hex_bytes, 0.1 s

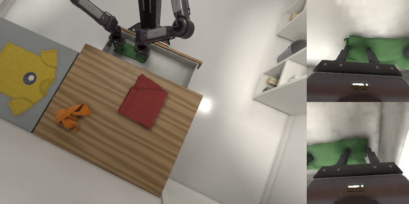R -258 1262 675, -4 99 -10, -91 0 42, 56. L -81 1262 601, -5 99 -9, -91 0 42, 56. Base. Camera 2011, 0 98 19, 100 0 0

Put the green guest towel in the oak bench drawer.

80B8077C78008008007DB8097FE7CB8008008007D2800800800
